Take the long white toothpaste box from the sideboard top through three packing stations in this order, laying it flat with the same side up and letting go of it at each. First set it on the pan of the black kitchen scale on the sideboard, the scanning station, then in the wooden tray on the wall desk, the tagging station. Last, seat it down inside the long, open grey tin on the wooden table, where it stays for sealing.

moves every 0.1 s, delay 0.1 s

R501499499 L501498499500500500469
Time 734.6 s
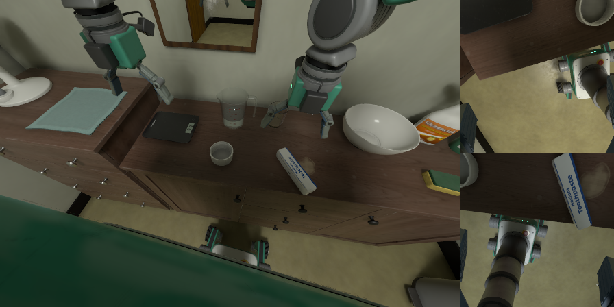C556 R539567312500600500597500475116e573457257 L450556328500600500597500475116e442445264 E514555

R505499496 L506500498500499500500
R512499492 L515503497500498500500
R524498485 L528507495500497500500
R536498479 L542511494500495500500
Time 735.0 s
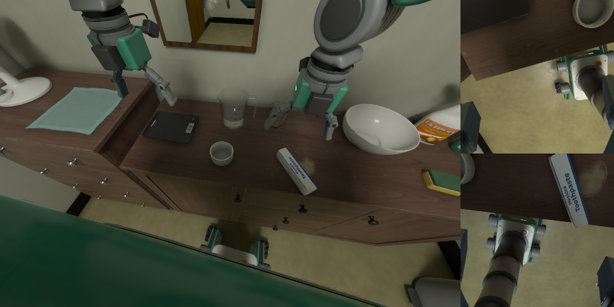C556 R542567310500600500597500475116e574456256 L453557328500600499597500477101e445446264 E514555

R544498475 L550513493501493500500
R548498472 L554515493501492500500e526510510
R549498472 L555515493500491500500e516509516
R548498472 L554515493500491499500e512510520
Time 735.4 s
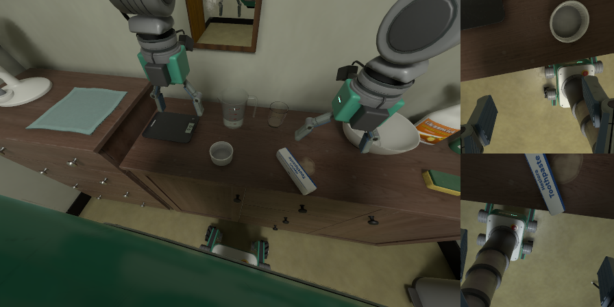C556 R559567300500600500597500475116e584453248 L473563325499600500599501487085e456449266 E514555

R546498473 L553515494500491499500e514511520
R546498472500501499500 L553516493500490499500e516514520
R545498473 L553516493500490499500e518516521
R541498475 L553515493500490499500e519517521
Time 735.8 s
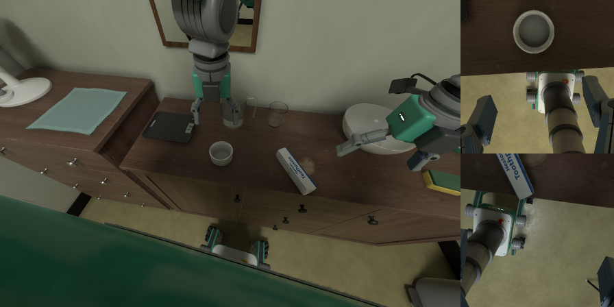C556 R578566289499600500597501475116e597451235 L495570323499600499600501501085e462453273 E514555

R533498480 L552515494501490499500e520519521
R524498486 L547514494501491499500e519519519
R514498492 L528509496500494499500
L509502498
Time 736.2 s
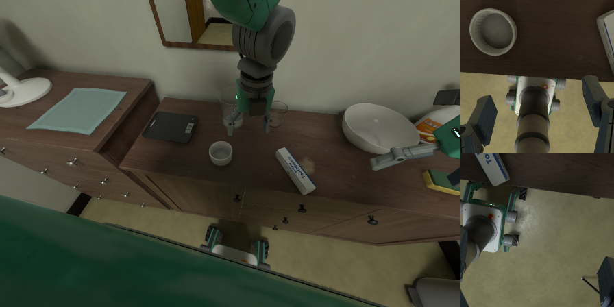C556 R591567282499600500597501475116e605452225 L515577321499600500599501513085e470461280 E514555

hold
hold
R498498499
hold
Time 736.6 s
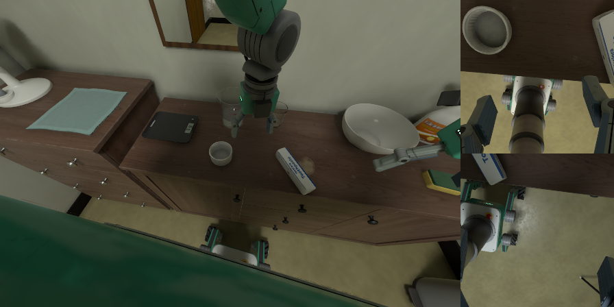C556 R591566282500600500597500475116e605451224 L516577321500600500599500515085e471462281 E514555

L499498499
R499497498 L498497499
L498497499
hold
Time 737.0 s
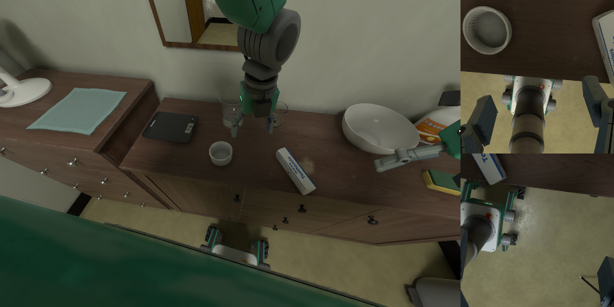C556 R591566281500600500597500475116e605451224 L516576320500600500599500515085e471462281 E514555

hold
hold
Le495502508
Le486503518
Le479504526
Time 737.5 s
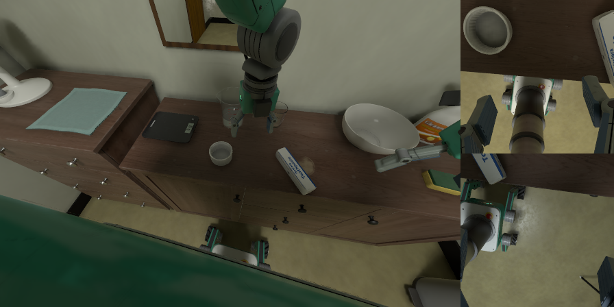C556 R591566281500600500597500475116e606451223 L516576320500600500599500514085e470461282 E514555

Le477506529
Le477508529
Le477511530
Le477514530
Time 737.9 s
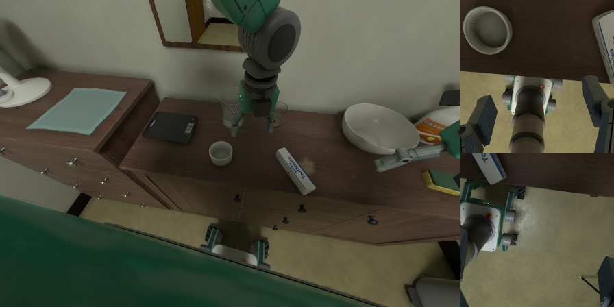C556 R591566281500600500597500475116e606451223 L516576320500600500599500514085e461463292 E514555

Le477517531
L499499499e477520531
Le477523532
Le478526531
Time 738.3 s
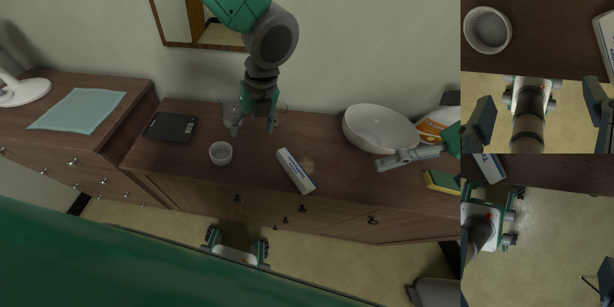C556 R591566281500600500597500475116e606451223 L516576320500600500599500515085e451469304 E514555

Le479530531
Le479534530
Le481537529
L499499498e483540527
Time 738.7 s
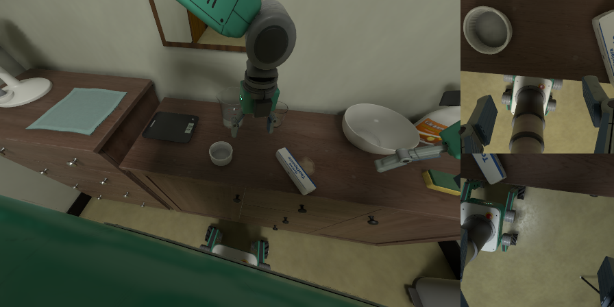C556 R591566281500600500597500475116e606451223 L516576320500600500599500514085e442480316 E514555

Le485543526
Le488545523
L501500499e493538517
L509503499500499500500
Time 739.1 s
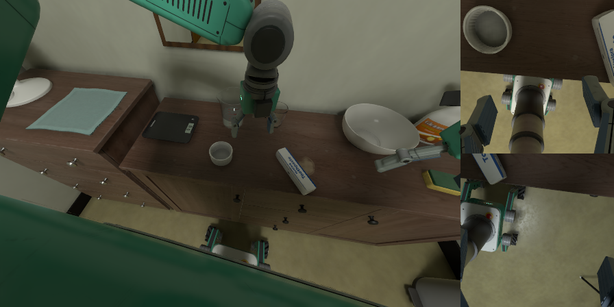C556 R591566281500600500597500475116e606451223 L516576320500600500599500515085e435497326 E514555

L520506497500498500500
L533510495500496500500
L543515494500494500500e545513497
L548519494500493500500e549517495
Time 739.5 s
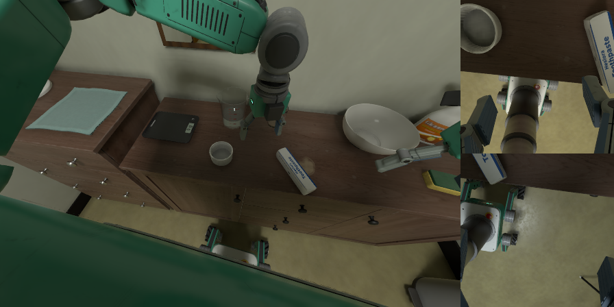C556 R592566281500600500597500475116e606451223 L524579320500600500598500518085e443503328 E514555

L548523494501492499500e550520492
L546526494501492499500e547522490
L543530494501492499500e546526488
L538534495500493499500e540533489
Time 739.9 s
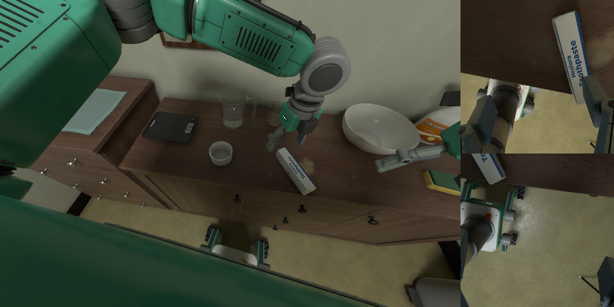C556 R591566281500600500597500475116e606451223 L543589317499600500596501528085e462510325 E514555

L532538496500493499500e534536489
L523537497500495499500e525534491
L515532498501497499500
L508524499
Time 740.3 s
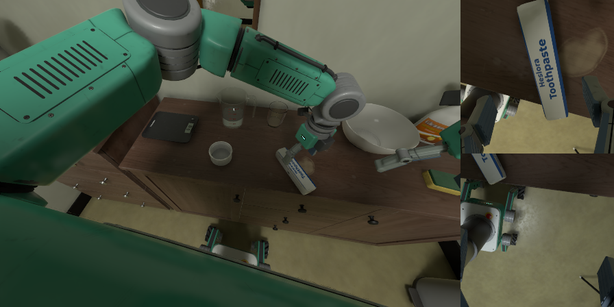C556 R591566281500600500597500475116e605451223 L557604316499600499593501537085e476523320 E514555

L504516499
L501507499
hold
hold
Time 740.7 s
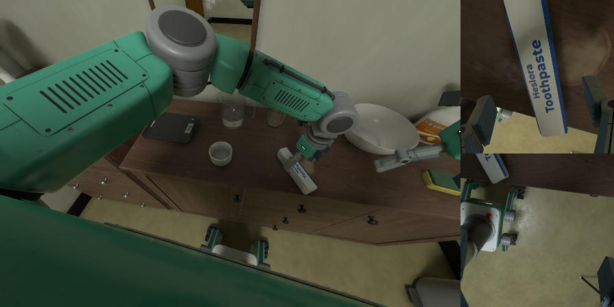C556 R591566281500600500597500475116e605451223 L560612315499600500593501538085e480529318 E514555

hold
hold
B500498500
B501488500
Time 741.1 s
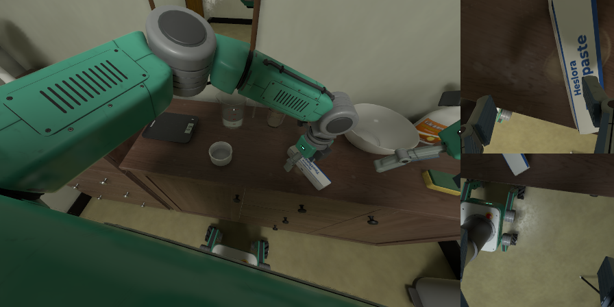C556 R591566281500600500597500475116e605451223 L560612316500600500593500538085e480529319 E514555

B502473500
B503462499
B503462499
B502475499
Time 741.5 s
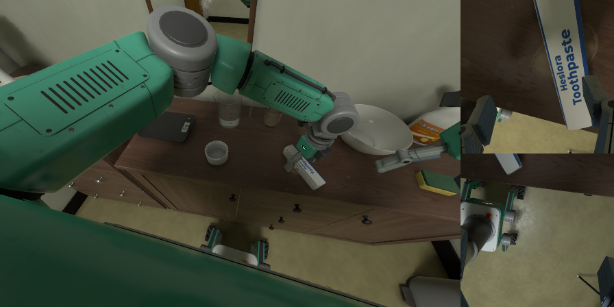C556 R592566281501600500597499475116e609451222 L562611315501600500593499538085e484529317 E514555

hold
hold
hold
hold
